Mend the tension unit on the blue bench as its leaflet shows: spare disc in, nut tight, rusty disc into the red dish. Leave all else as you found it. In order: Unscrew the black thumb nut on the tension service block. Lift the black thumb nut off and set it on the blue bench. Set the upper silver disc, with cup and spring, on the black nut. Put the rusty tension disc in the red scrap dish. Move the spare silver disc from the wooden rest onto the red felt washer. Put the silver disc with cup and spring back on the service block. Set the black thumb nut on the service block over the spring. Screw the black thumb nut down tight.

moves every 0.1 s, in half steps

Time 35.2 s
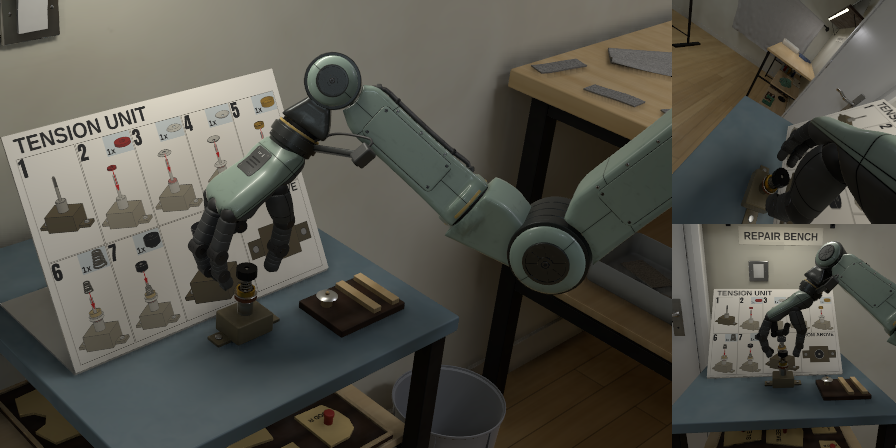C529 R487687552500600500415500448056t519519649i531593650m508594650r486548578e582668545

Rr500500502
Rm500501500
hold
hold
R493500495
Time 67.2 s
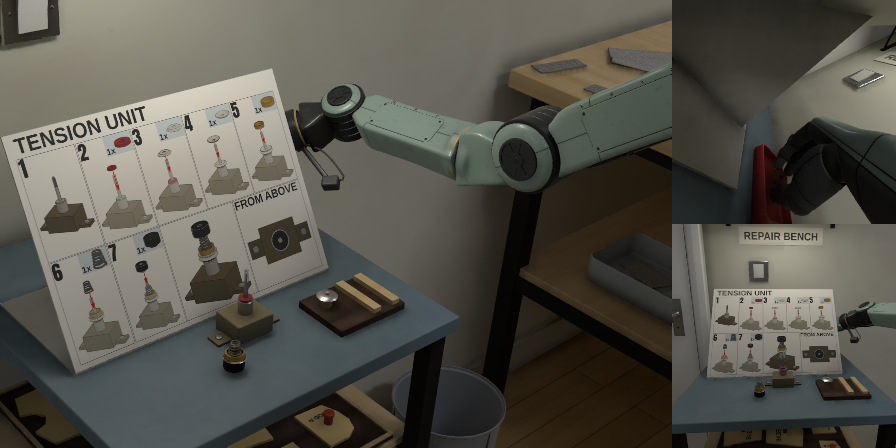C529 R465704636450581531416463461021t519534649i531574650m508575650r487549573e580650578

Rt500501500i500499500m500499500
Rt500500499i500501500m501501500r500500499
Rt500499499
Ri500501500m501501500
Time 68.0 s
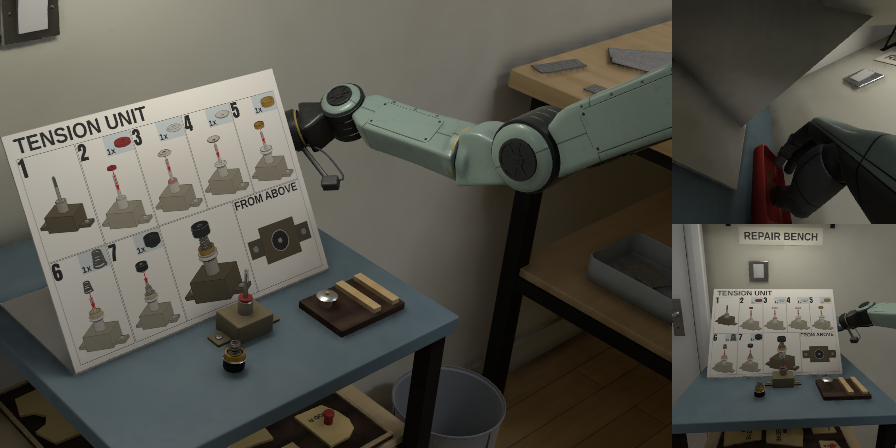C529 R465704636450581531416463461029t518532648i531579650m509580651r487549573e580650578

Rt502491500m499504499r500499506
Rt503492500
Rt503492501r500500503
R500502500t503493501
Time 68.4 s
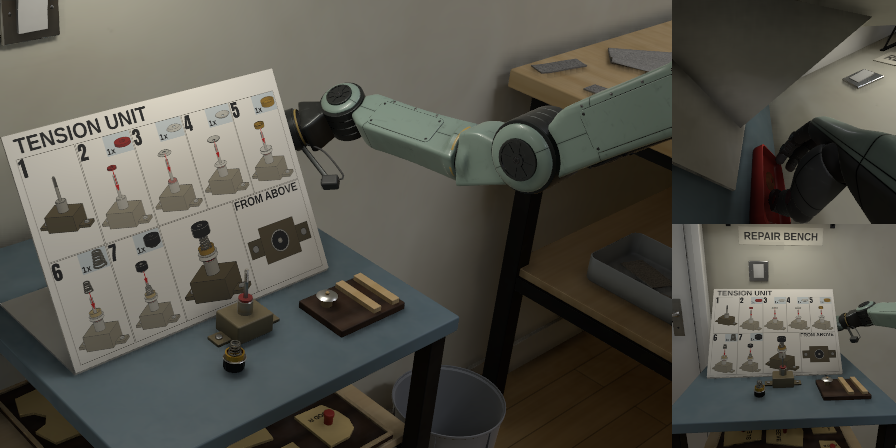C529 R465704636450581531416463461038t518527648i531584650m508584650r487548579e580650578

R502488500t503494501
R502472500
R500462500t501501500
R500460500t499505500
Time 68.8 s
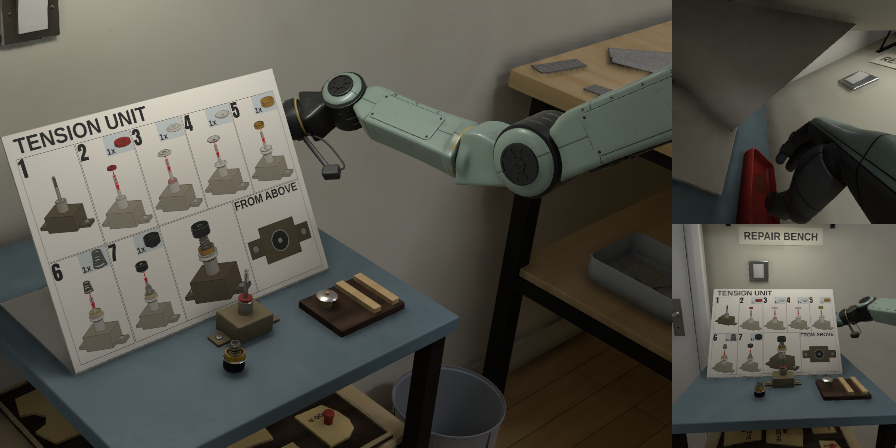C529 R465699636450581531416463461043t521522649i531584650m508584650r487549580e581652577

R500474498t499506500
R500490500t499505500
hold
hold
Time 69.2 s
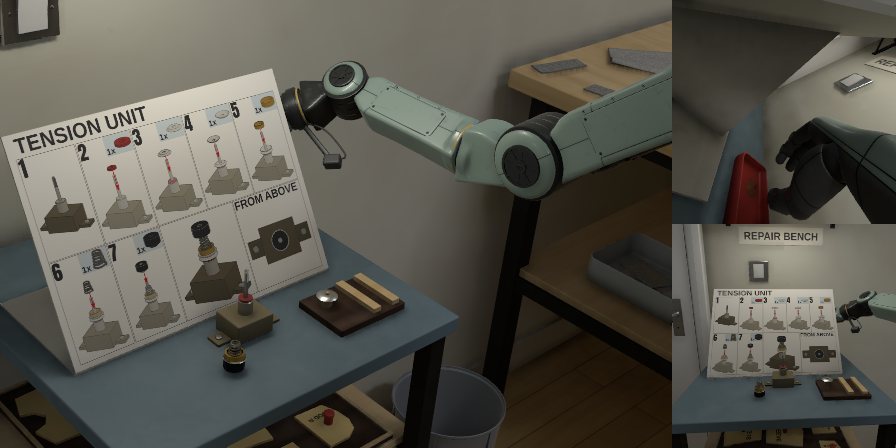C529 R465695636450581531416463461037t520528649i531584650m508584650r487549580e581652577

R516490503498502502500t500499500i500501500m500501500
R538480505495504503500t500498500i500502500m500502500
R564482508491508502500
R582486505489510504500
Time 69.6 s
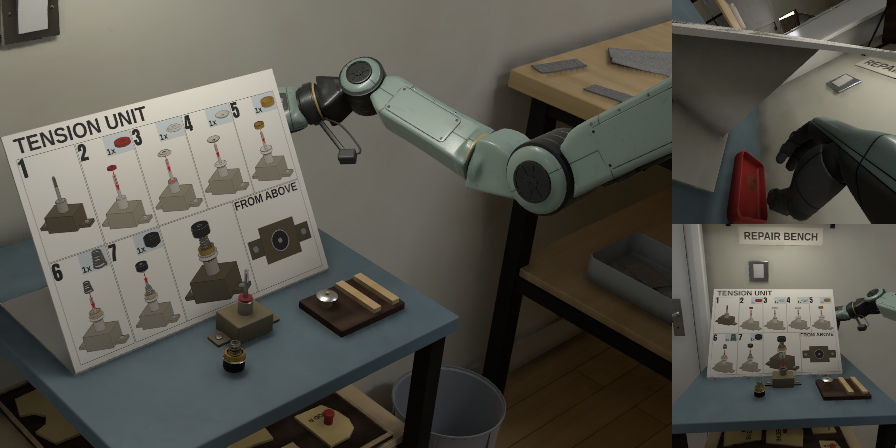C529 R473692637450581529415460465040t520527649i531586650m508586650r487549580e587658575

R594488499487510504500t500499500
R599490494487510504500
R600494486487512504500
R602496478487512504500
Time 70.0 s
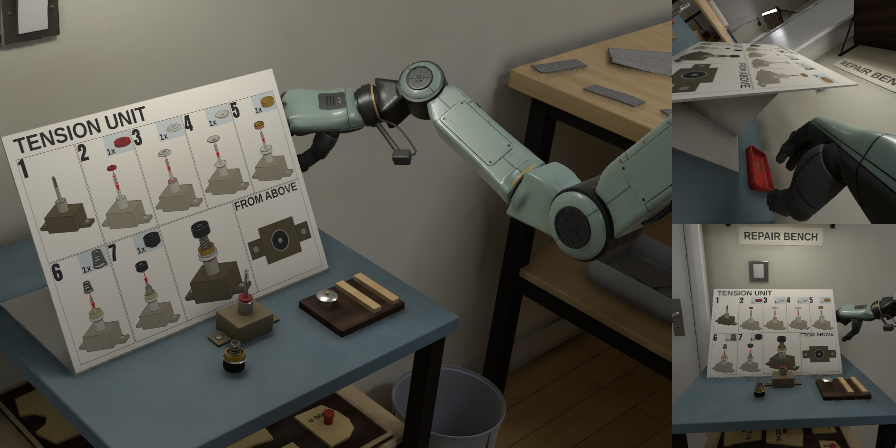C529 R494690635449582526414454476041t520526649i531586650m508586650r487549580e602670567

R597496469487512504500
R593496458487512504500
R586498445487512502500
R577498435490512500500
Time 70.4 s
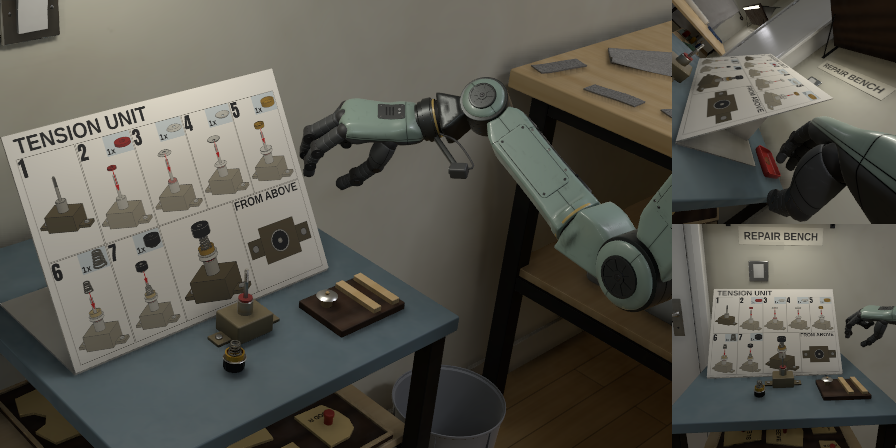C529 R515689626449583524414450489041t520526649i531586650m508586650r487549580e617680553

R563498424487512492500
R550498416481514480500
R531500408478514474500
R516502403480514474500
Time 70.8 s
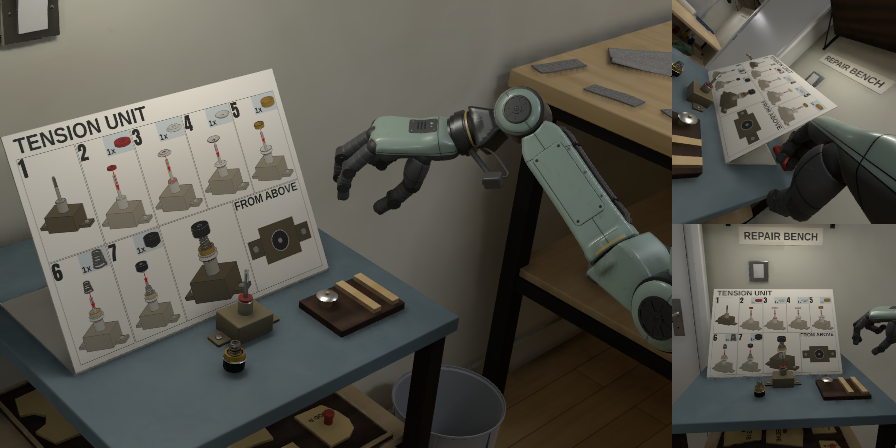C529 R527688607461591518408460504041t520526649i531586650m508586650r487549580e625684539

R500502402481514472500
R486502402481514472500
R473504403483514472500
R463506406485514473500
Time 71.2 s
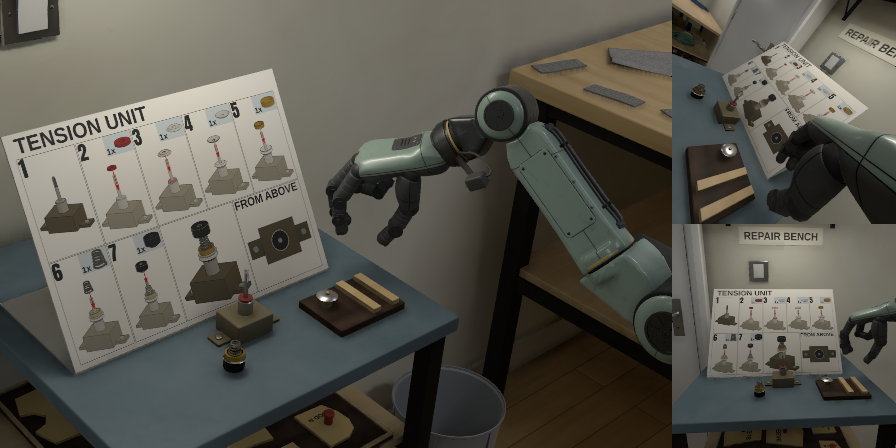C529 R525690585483598508404481519041t520526649i531586650m508586650r487549580e623684535

R455508412486512477500
R454512420491508484500
R462514440496502491500
R474516463
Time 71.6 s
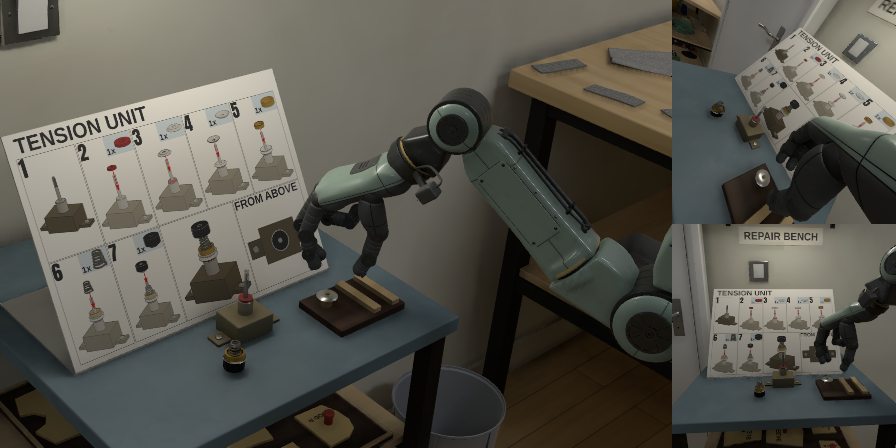C529 R516692567496600502404496527041t520526649i531586650m508586650r487549580e615683534

R489512484
R497504495
hold
hold
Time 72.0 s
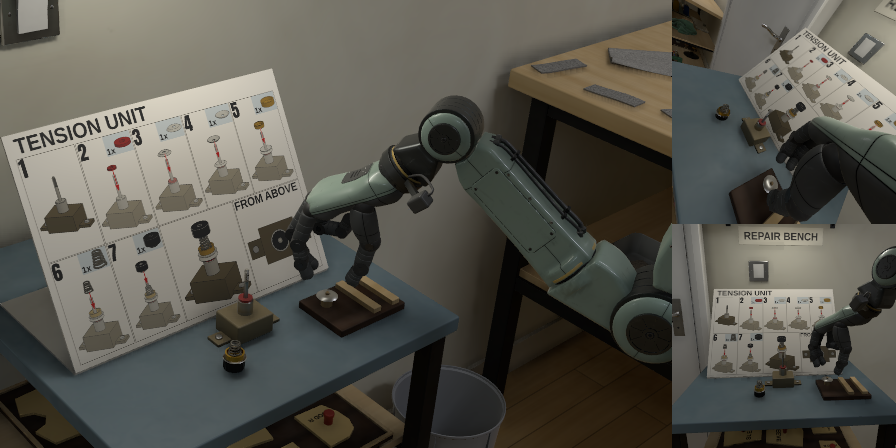C529 R514694565496600502404496526041t520526649i531586650m508586650r487549580e615683534

R500522502
R497542504
R497542504
R500530502
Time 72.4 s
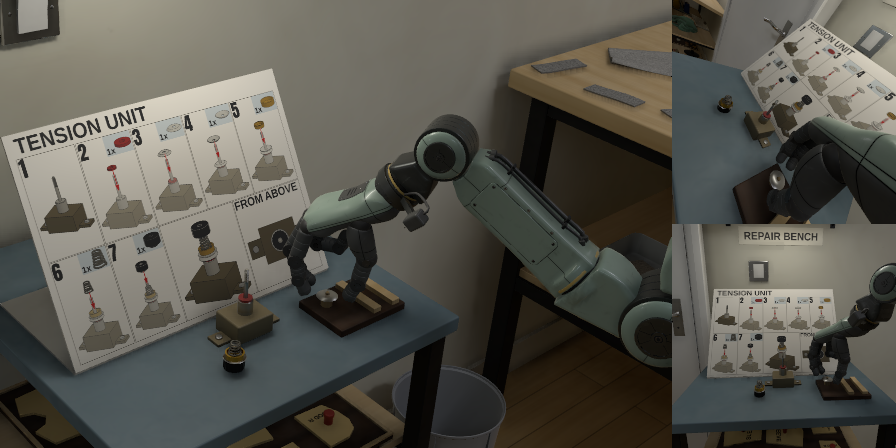C529 R514701566496600501404496526041t520526649i531586650m508586650r487549580e617684533

R500516500
hold
hold
Rt500502500i499497500m500499500
Rt500505500i499493500m500495500
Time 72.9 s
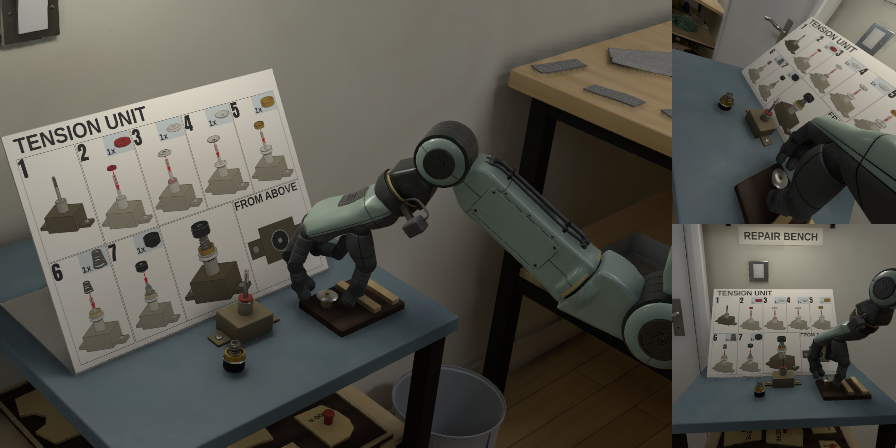C529 R514703566496600502404496526039t520527649i531585650m508586650r487549580e618684532

R502500500t500505500
Rt500505500i500493499m500495500
Rt500504500i500493499m500495500
Rt500504500m500495500
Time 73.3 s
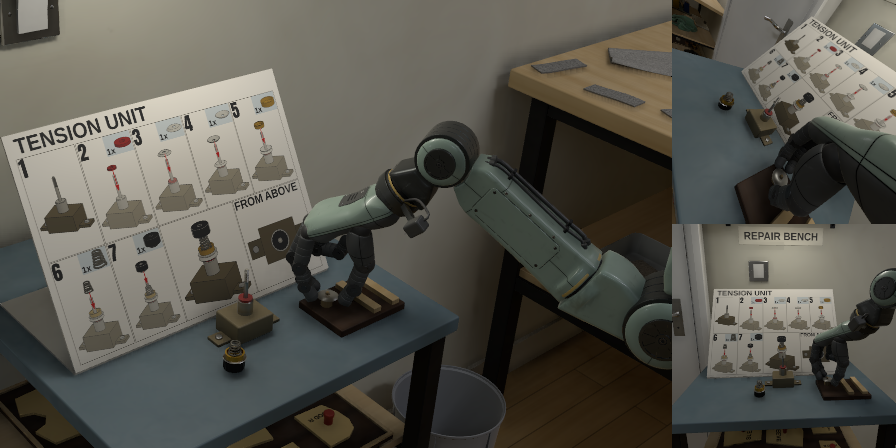C529 R514703566496600502404496526026t520533649i530576650m508579650r487549580e618684532

Rt500504500i500496500m500495500
Rt499500500i500501500m500495500
Rt500499500m500495500
R500500500t500505499i500498500m500499500
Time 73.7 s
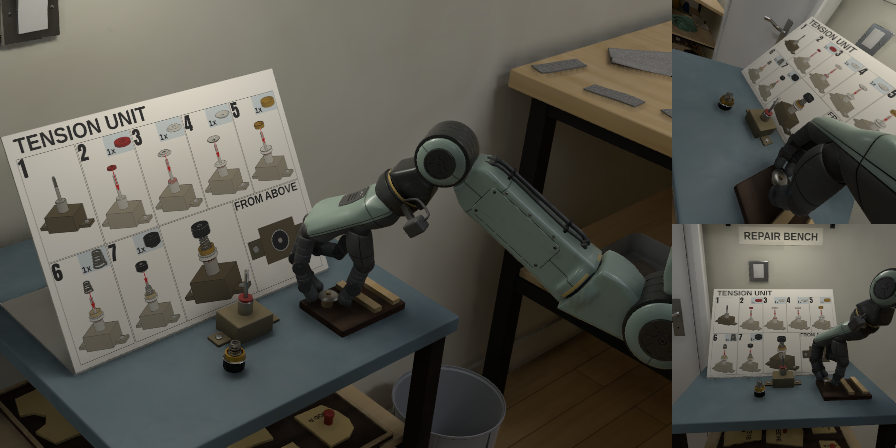C529 R514702566496600502404496526024t520532649i531576650m508574650r487549580e618684532

R500498500t500507498r500500497
R500490500i500497499m500500499r500500496
R500482500m500498499
R500474500t500504499i499497499r500501497
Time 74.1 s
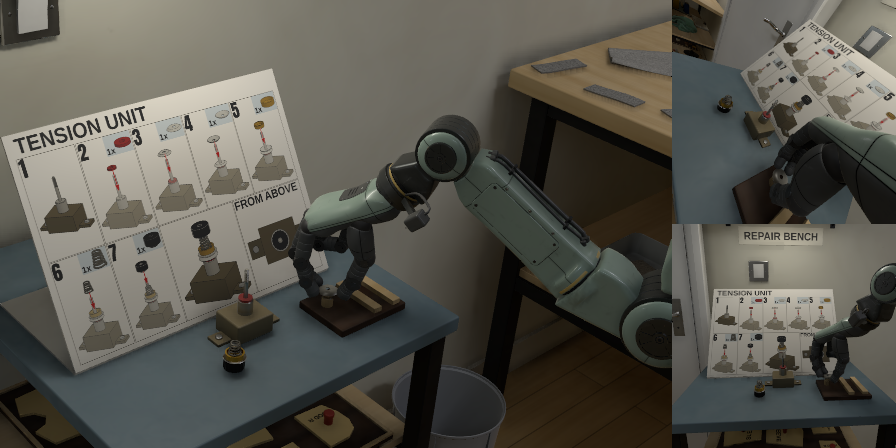C529 R514700566496600502404496526022t519535648i531575650m508576650r487549576e618684533

R498468500m500497499
R496462497
R489456494
R470450484
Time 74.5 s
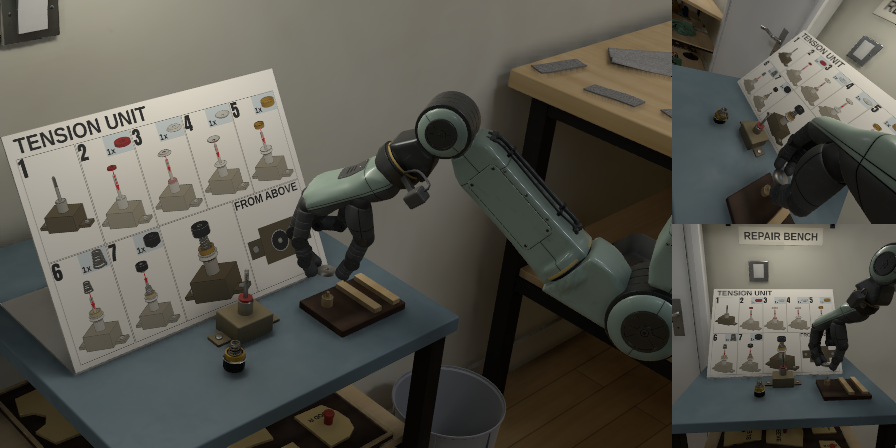C529 R512691565496600502404496526022t519534648i530575650m508576650r487550574e613683534

R450446474
R433458465498500500500
R424472461
R424484460
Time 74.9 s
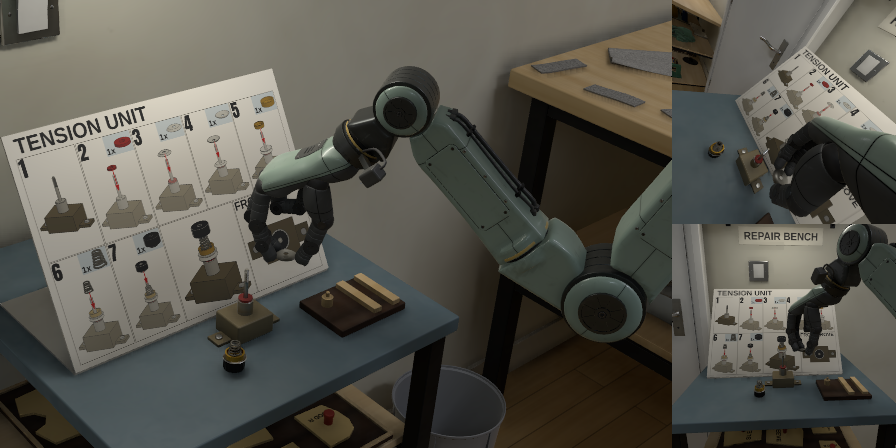C529 R497682557497600501404496526022t519534648i530575650m508576650r487550574e598678536

R432496463
R450506472t501505499r500500498
R468510484t501506499m500497498
R485508493
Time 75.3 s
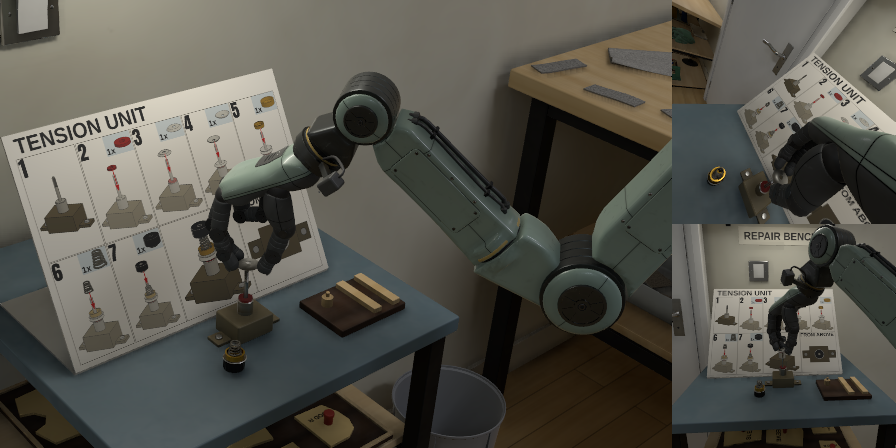C529 R487684552497600501404497526022t520534648i530575650m508576650r487550572e590674534

Rt500504500
hold
Rm500498500
Rt500505499
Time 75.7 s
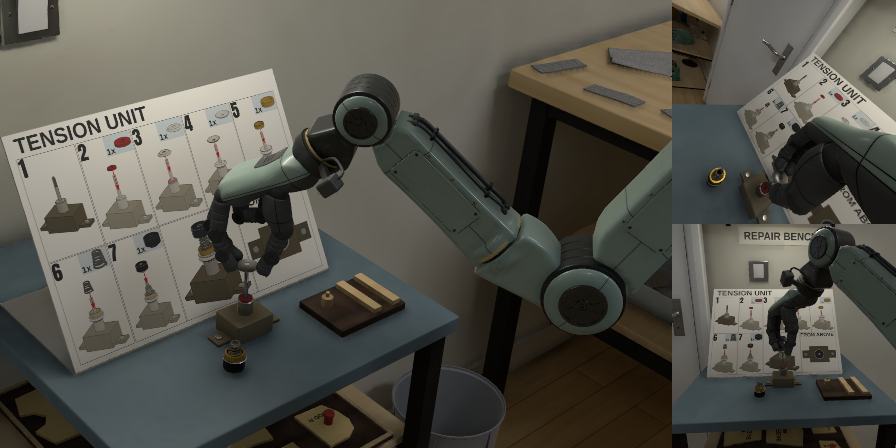C529 R487684552496600501404496526022t520534649i530574650m508575649r487550572e590674534

R500504500
R500506500
R502508500
R502510500
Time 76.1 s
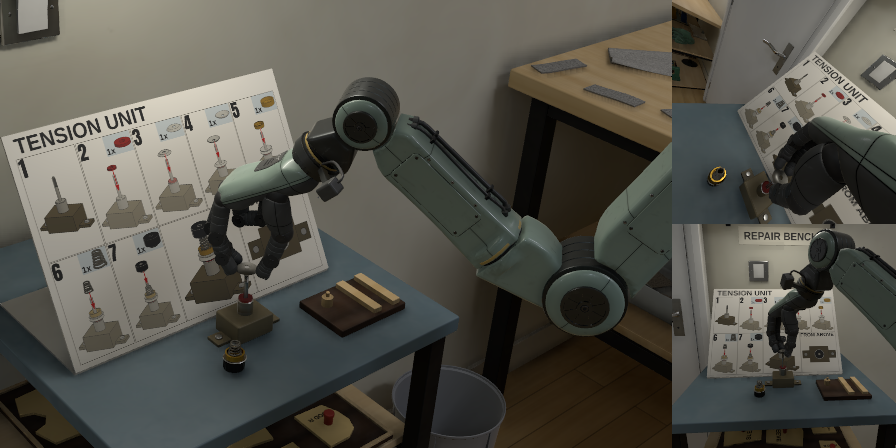C529 R487685552496600501404496526022t520534649i530574650m508576650r487550572e591675534

R500512500
R500512500
R500514500
R500516500
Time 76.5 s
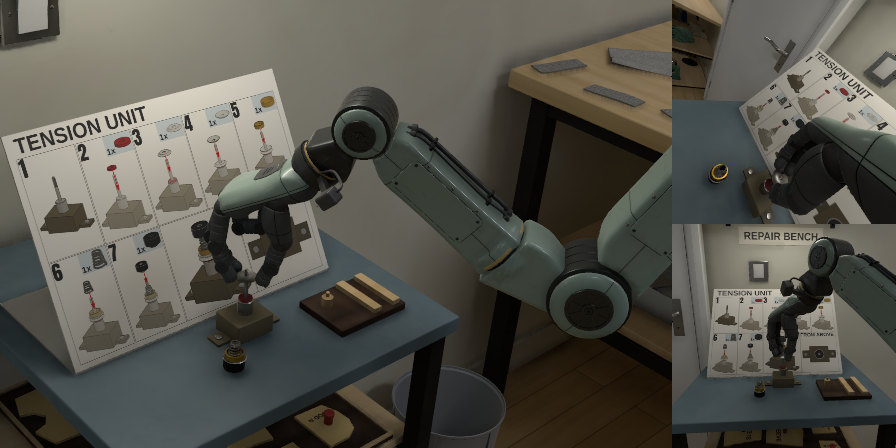C529 R487688552496600501404496526022t520534649i530574650m508576650r487550572e592675534

R500518500
R500520500
R502522500
R502522500
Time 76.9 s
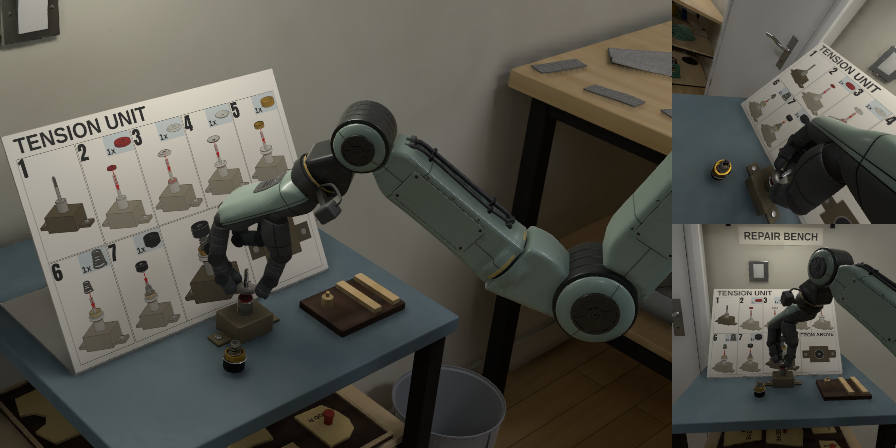C529 R487693552496600501404496526022t520534649i530575650m508576650r487550572e594676533

R500518500
R500516500
hold
R500502500
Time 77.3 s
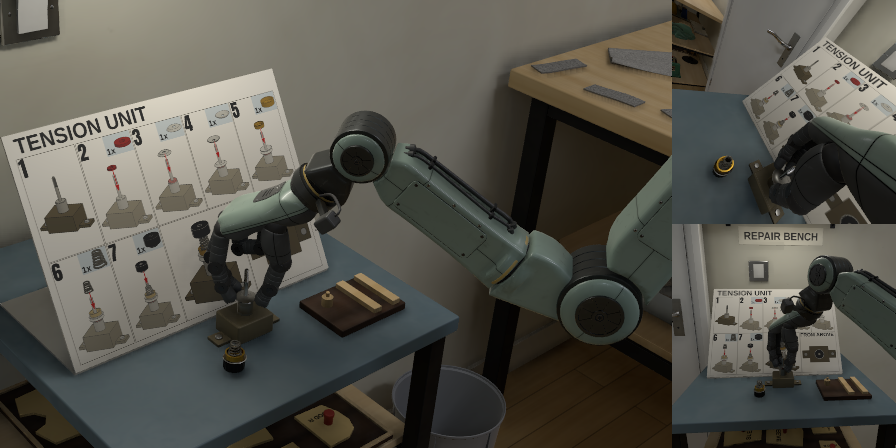C529 R487696552496600501404496526022t520534649i530575650m508576650r487550572e595677533

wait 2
Rt500503500i500499500m500499500
Rt500501500i500499500m500499500
Rt500499500i500501500m500501500
hold
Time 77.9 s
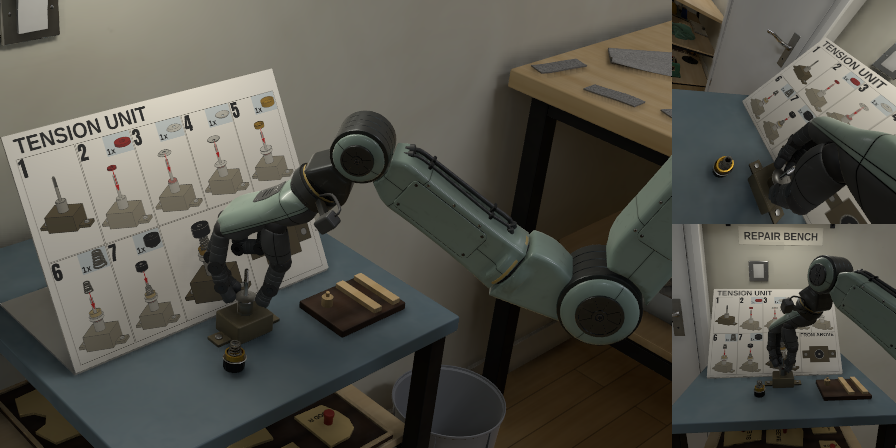C529 R487696552496600501404496526024t520533649i531575650m508576650r487550572e595677533

Rt500499500i500502500m500502500
Rt500499500
Rt500495500i500505500m500505500
Rt500493500i500509500m500508500r500499504
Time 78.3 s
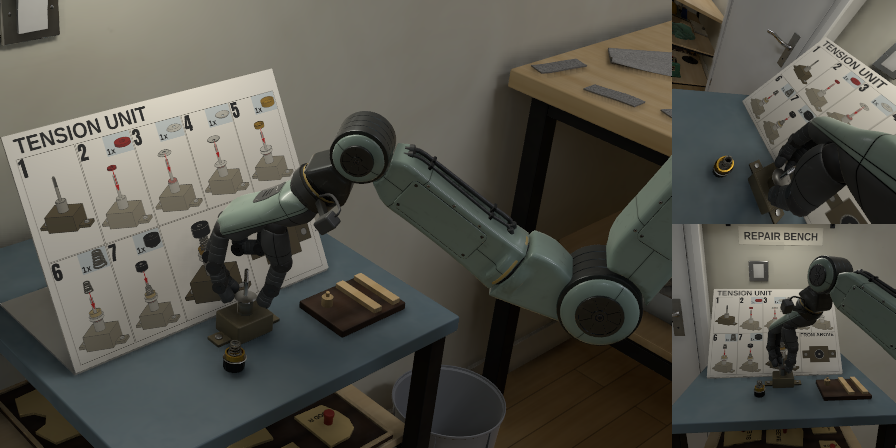C529 R487696552496600501404496526030t520530649i531579650m508580650r487550572e595677533

Rr500499505
Rr500499506
Rm500502500
Rt500500499
Rr500500501
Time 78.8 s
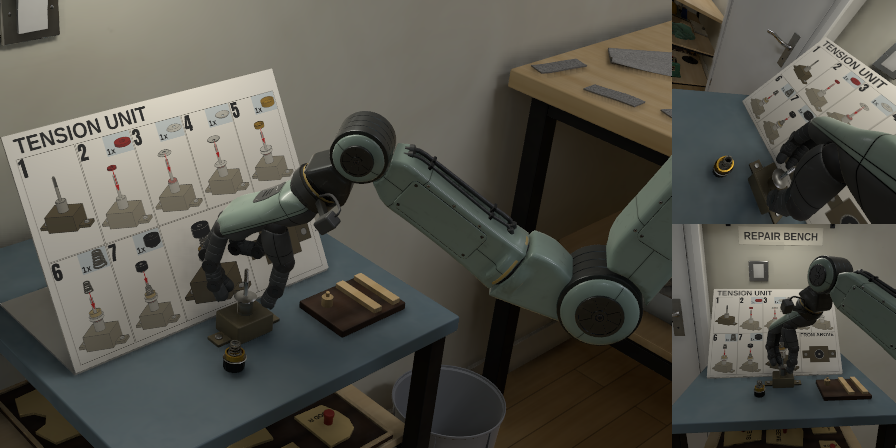C529 R487696552496600501404496526041t520526649i531586650m508586650r487548579e595677533

hold
R500492500
R500480500
R500464500
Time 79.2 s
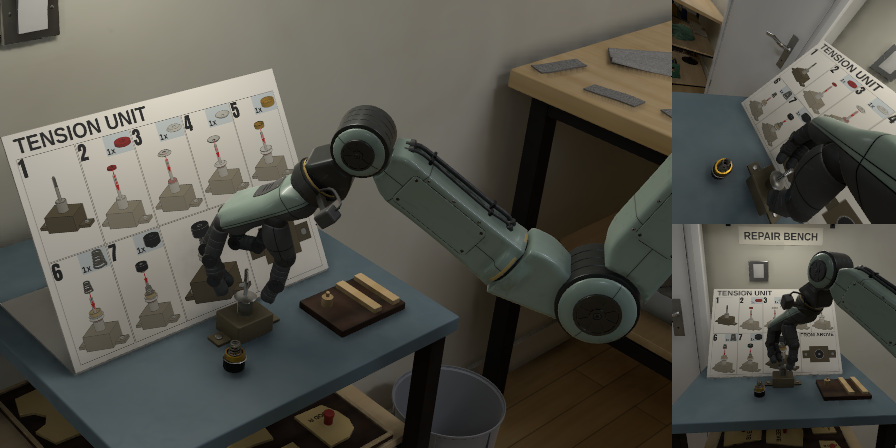C529 R487693552496600501404496526041t520526648i531586650m508586650r487548579e595676533

R500448500
R500444500
R500452500
R500464488
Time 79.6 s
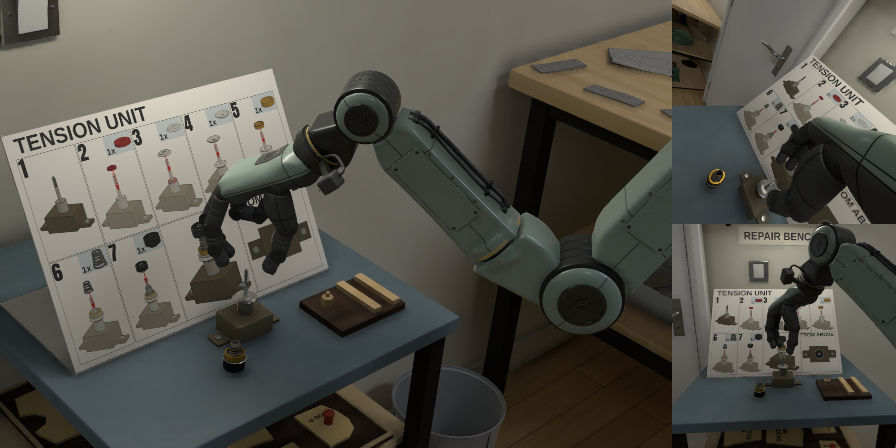C529 R487682552496600501404496526041t520526648i531586650m508586650r487548579e590674534

R498476467
R496492442
R494514422
R496538422
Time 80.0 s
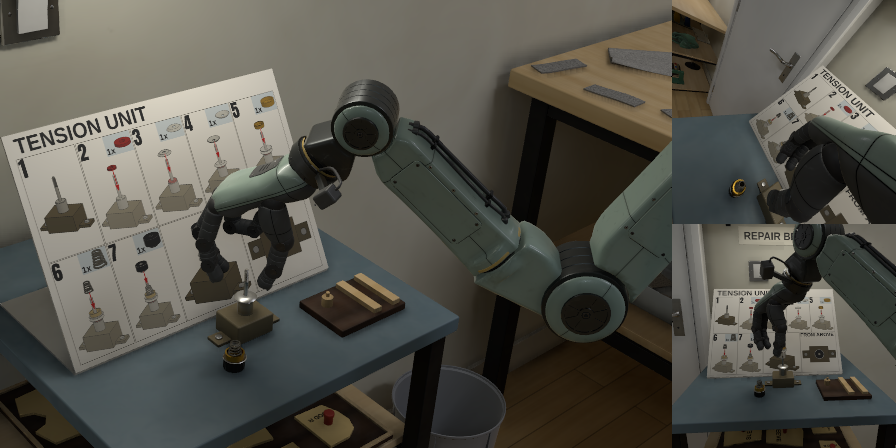C529 R486682538496600501404496526041t520526648i531586650m508586650r487548579e589674530

R497558438
R497560461
R499550482500502502500
R501530494
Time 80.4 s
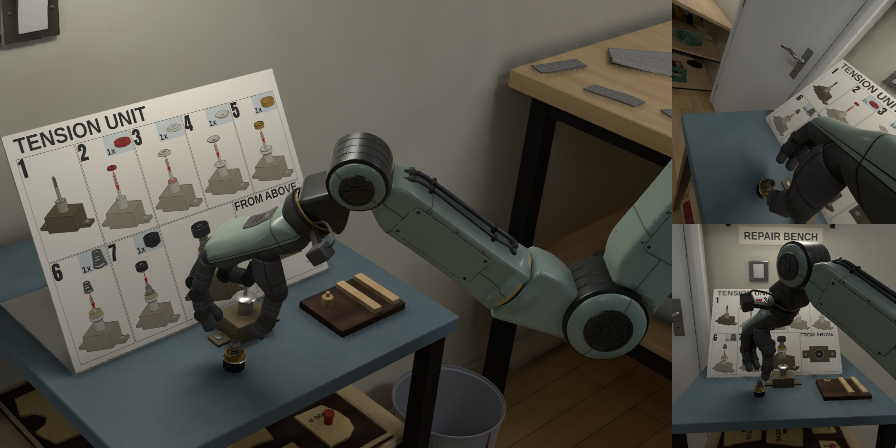C529 R485694530496600501404496527041t520526648i531586650m508586650r487548579e594677525

R502512500
hold
R500500500
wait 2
R500526500
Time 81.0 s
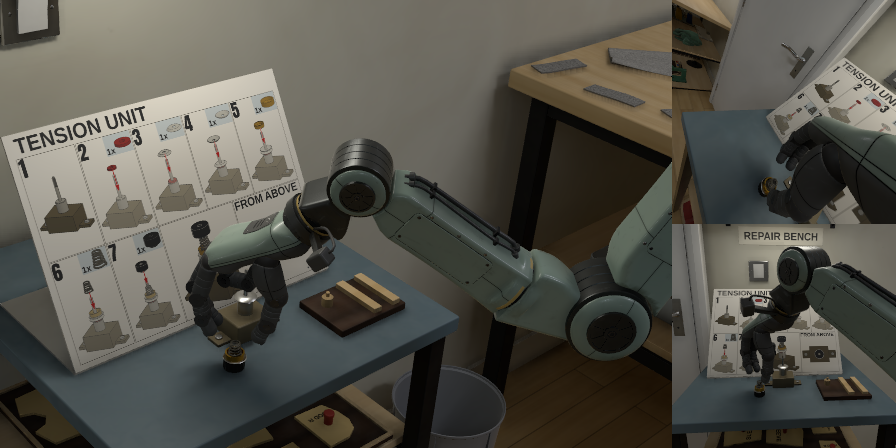C529 R485695530495600501404495527041t520526648i531586650m508586650r487548579e595677525

R500550502
R502550502
R502534500
R500518498
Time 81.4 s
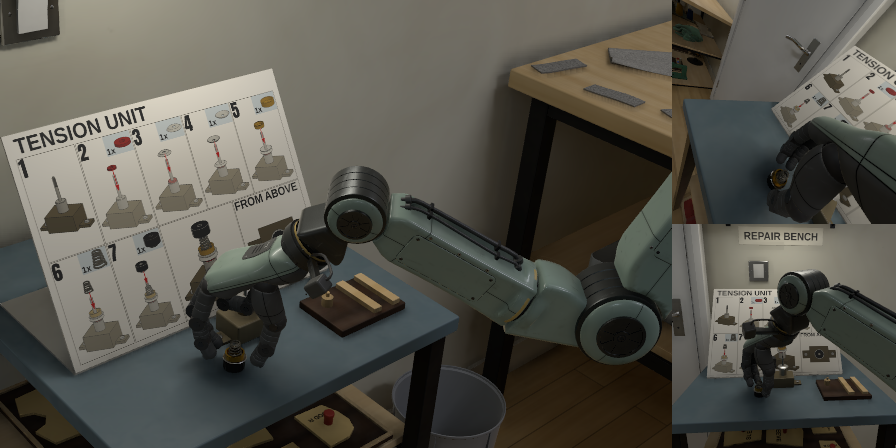C529 R485704531496600501404496527041t520526648i531586650m508586650r487548579e599678525

R500506500
hold
hold
Rt500501501i500497500m500498500
Rt500504501i500494500m500494500
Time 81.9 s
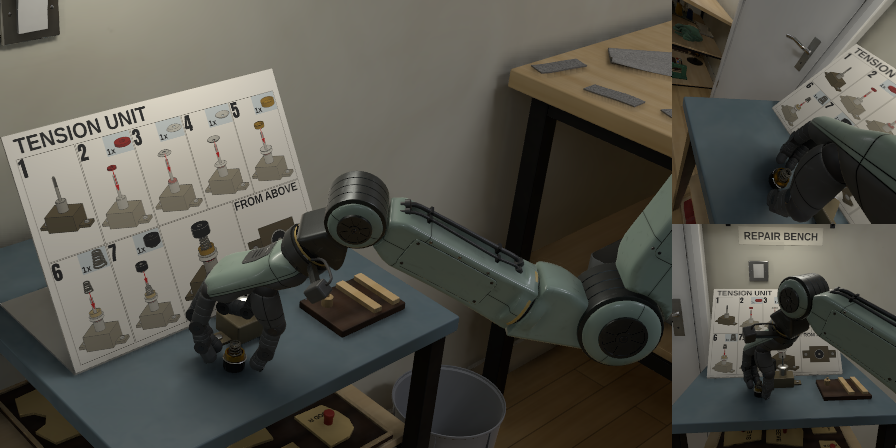C529 R485705531495600501404495527040t520526649i531584650m508585650r487548579e599679525

Rt500505500
Rt500506500i500494500m500494500
Rt500506500i500494500m500494500
Ri500494500m500494500
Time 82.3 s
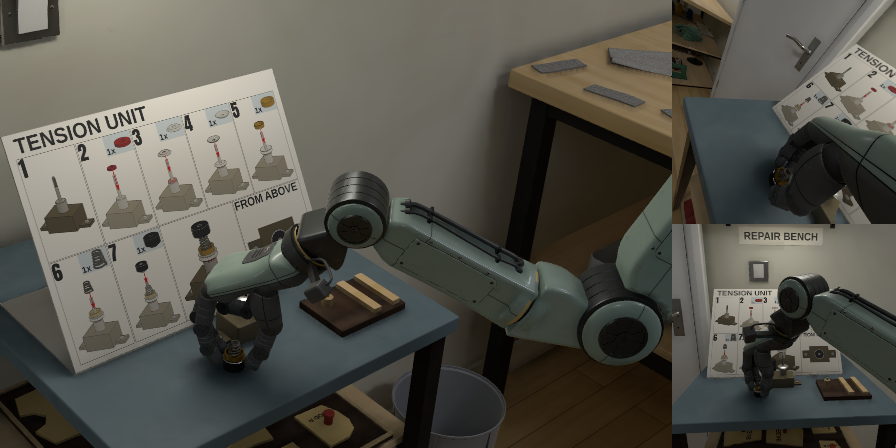C529 R485705531495600501404495527025t520533649i531577650m508577650r487548579e599679525

Rt500505500i500494500m500494500
Rt500502499i500498499m500499499
Rt500507498i499497499m500498499r500500499
Rr500500496
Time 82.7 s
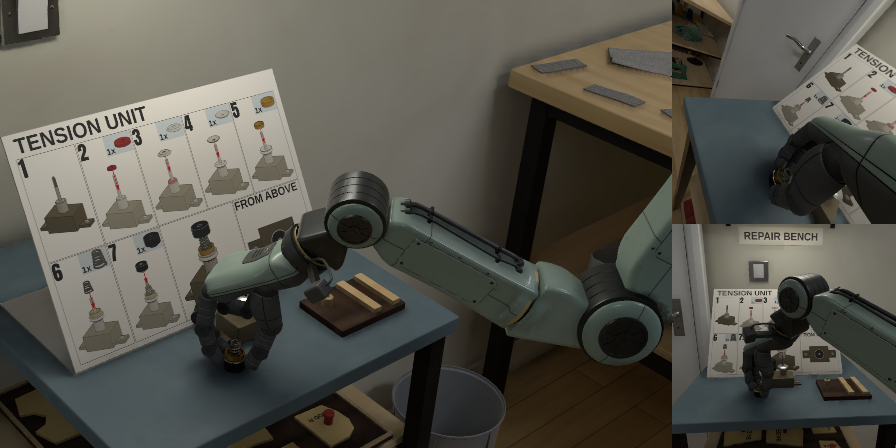C529 R485705531495600501404495527023t520534649i531575650m508576650r487548579e599679525

R500498498t500508498m500497499
R502490498t500506499i500496499r500500496
R502480500r500500497
R500474502
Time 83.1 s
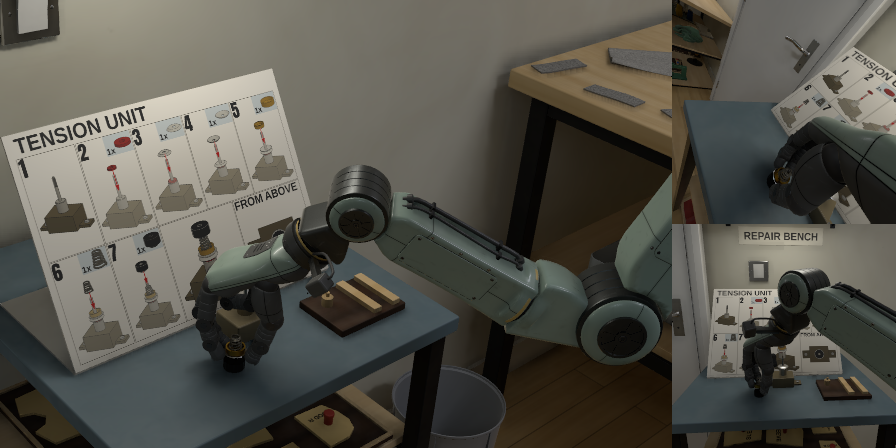C529 R485702530495600501404495527022t520534649i531575650m508576650r487548574e598678525

R500468502r500501498
R499456504
R500442510
R503436529500498498500r500501499
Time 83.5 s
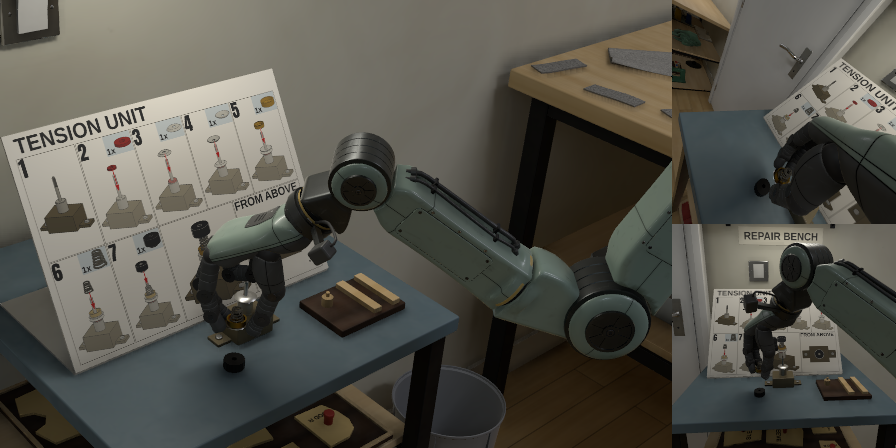C529 R485692532495600501404495527022t520534649i531575650m508576650r487549572e595677526

R503436549
R502450567
R505472574
R504492566
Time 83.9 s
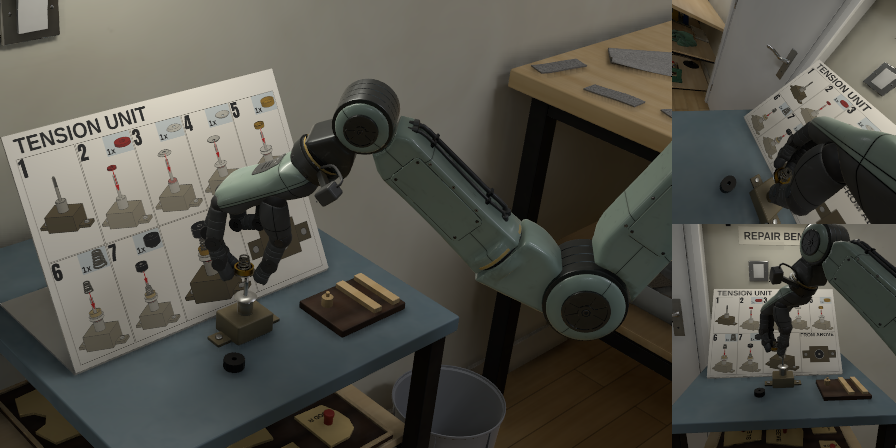C529 R486682547496600501404496526022t520534649i531575650m508576650r487550572e590674531

R503506549
R502508525
R501504506
hold
hold
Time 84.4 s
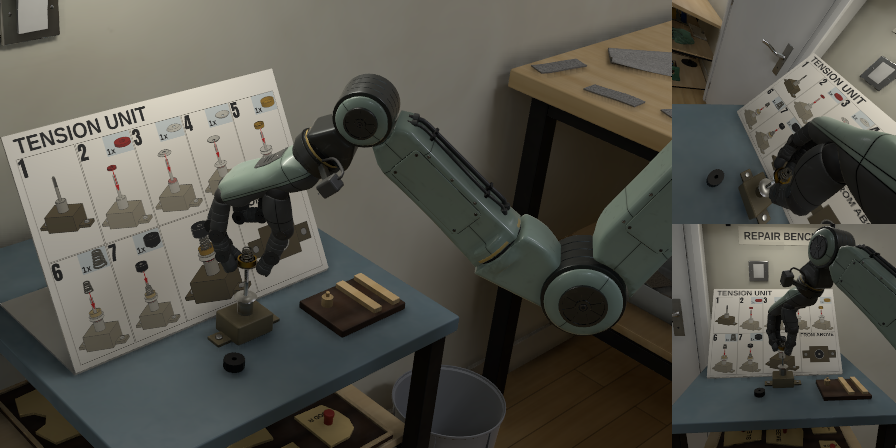C529 R487684552496600501404496526022t520534649i531575650m508576650r487550572e590674534

R502502500
R502506500
R500508500
R500510500
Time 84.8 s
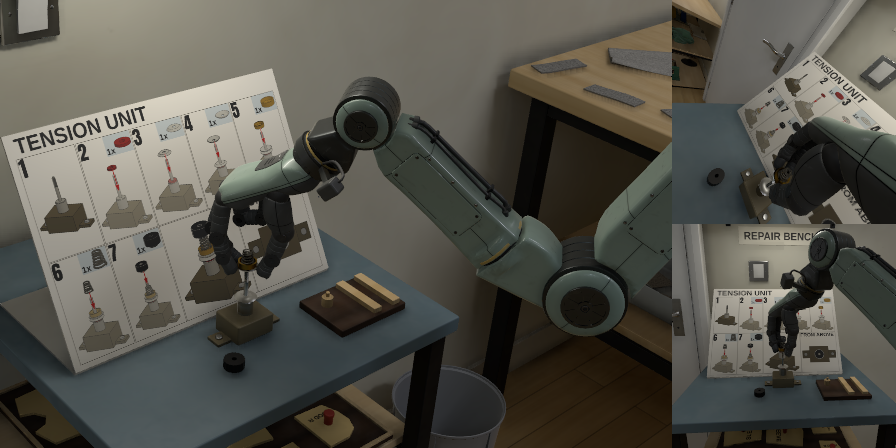C529 R487685552496600501404496526022t520534649i531575650m508576650r487550572e591675534

R500512500
R500512500
R500516500
R500522500
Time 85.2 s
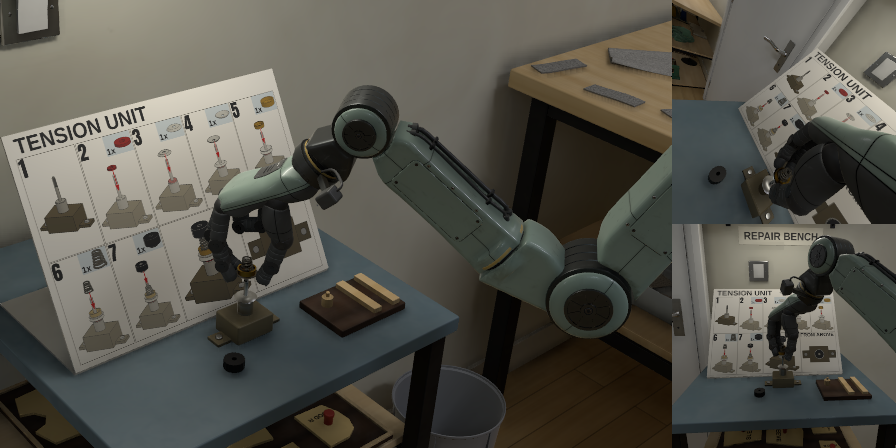C529 R487688552496600501404496526022t520534649i531575650m508576650r487550572e592675534

R502524500t501506499i499496499r500500499
R502524500
R500524500
R500522500
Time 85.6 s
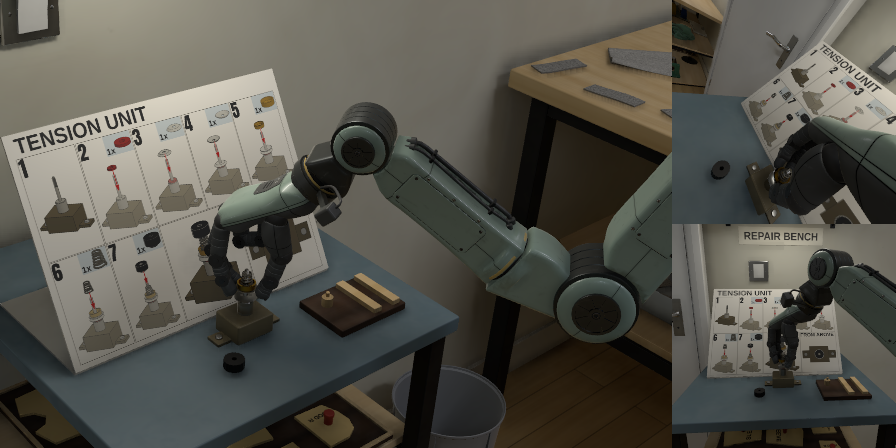C529 R487694552496600501404496526022t520534649i531575650m508576650r487550571e595676533

R500512500
hold
hold
Rt501505499i499497499m500498499
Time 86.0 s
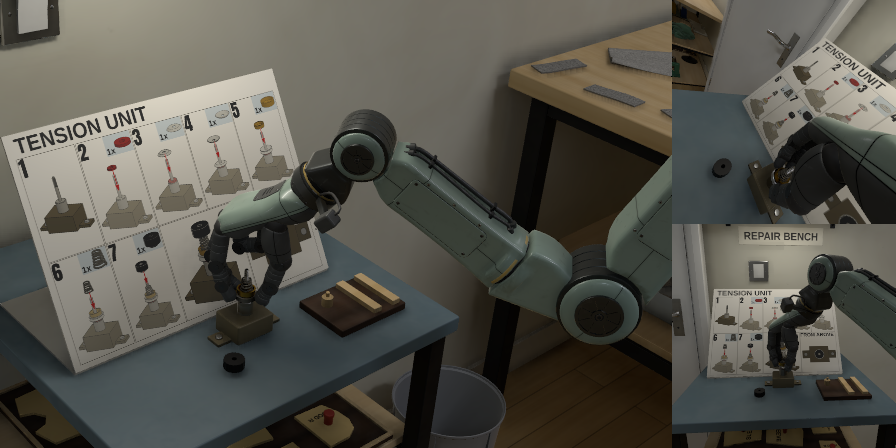C529 R487695552496600501404496526022t520534649i531575650m508575650r487550571e595677533

Rt500502500i500499500m500499500
Rt500499500i500501500m500501500
hold
Rt500499500i500501500m500501500
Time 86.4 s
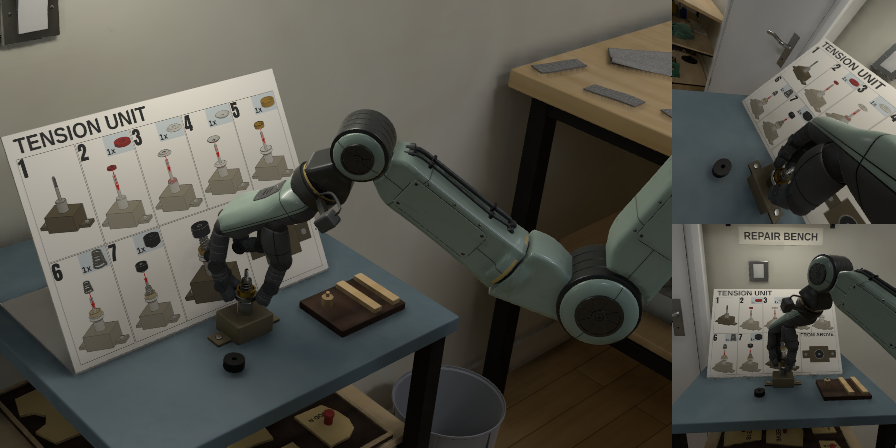C529 R487695552496600501404496526025t520532649i531576650m508576650r487550571e595677533

Rt500499500i500501500m500501500
Rt500497500i500503500m500503500
Rt500494500i500508500m500507500r500499503
Rt500493500i500509500m500509500r500499505
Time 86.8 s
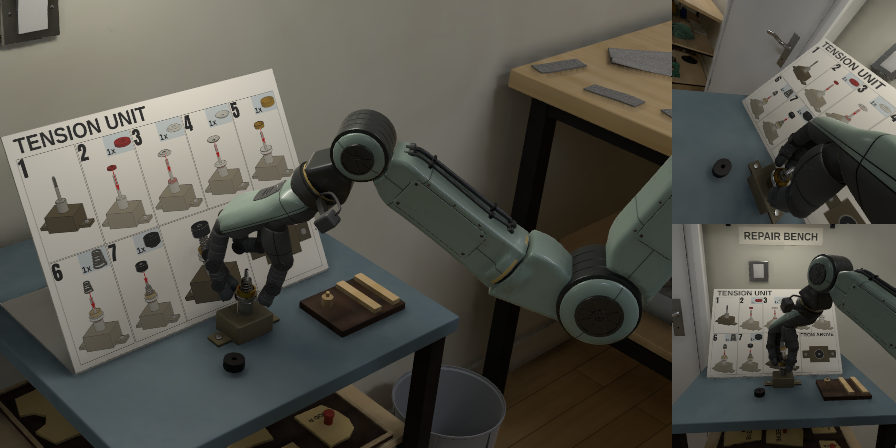C529 R487695552496600501404496526034t520528649i531581650m508581650r487549572e595677533

Rt500496500r500499506
Rr500499505
Rr500500504
hold
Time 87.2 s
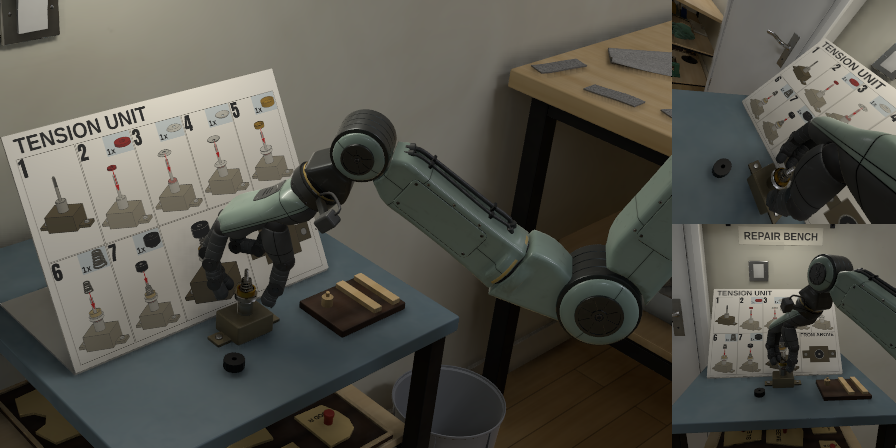C529 R487695552496600501404496526042t520525649i531586650m508586650r487549579e595677533

hold
R500496500r500500501
R500474500
R500450500
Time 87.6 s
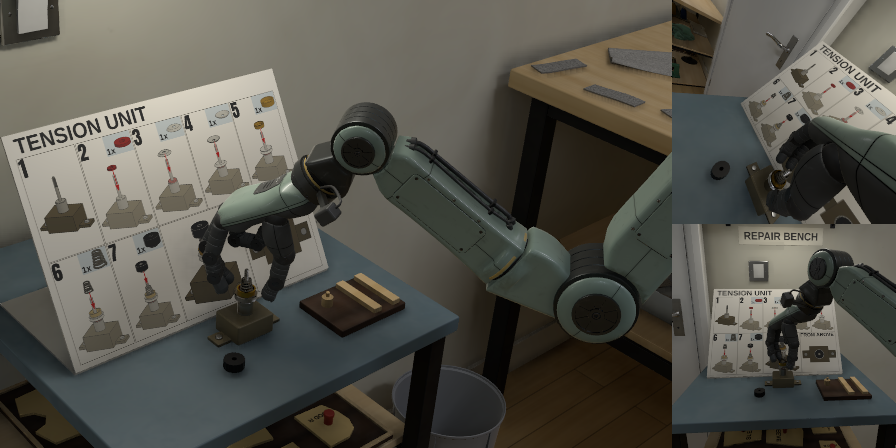C529 R487691552496600501404496526042t520525649i531586650m508586650r487549580e594676533

R500438500
R501438496
R499454482500492498500
R498478465500482498500
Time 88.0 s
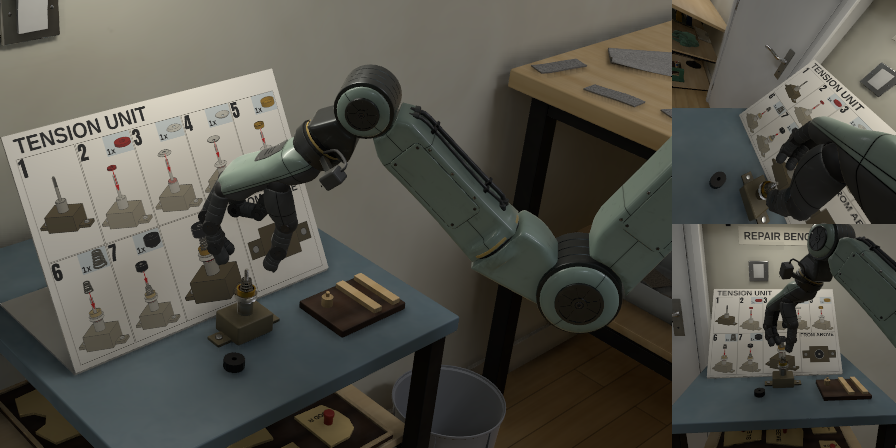C529 R487680549496600501403496522042t520525649i531586650m508586650r487549580e589673534

R496500446500476498500
R494518432499472496500
R496536434499468496500
R496550444498468498500
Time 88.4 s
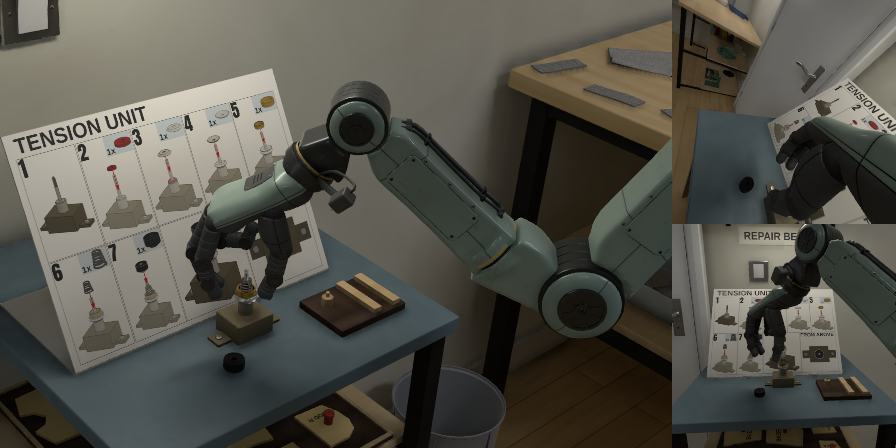C529 R485685535499600501400499500042t520525649i531586650m508586650r487549580e588674531

R497560463498472498500
R498560477498474498500
R500552488498482500500
R501538496
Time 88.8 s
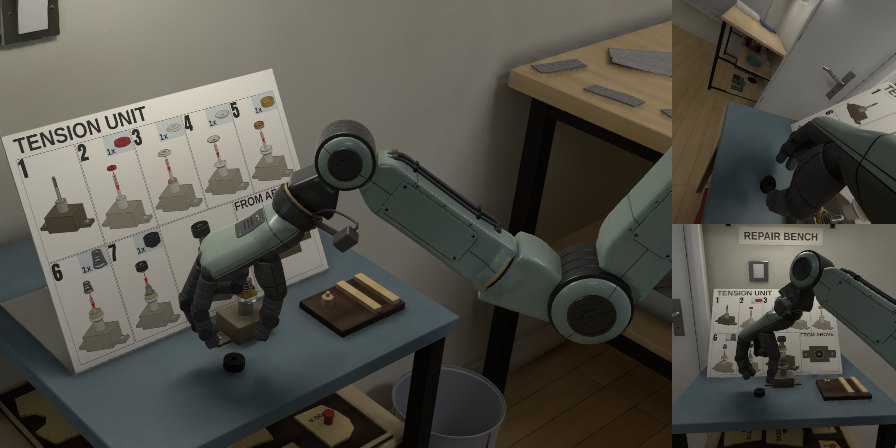C529 R485697531500600500401500484042t520525649i531586650m508586650r487549580e591675531

R500518500500498500500
hold
R500500500
hold
R500502500
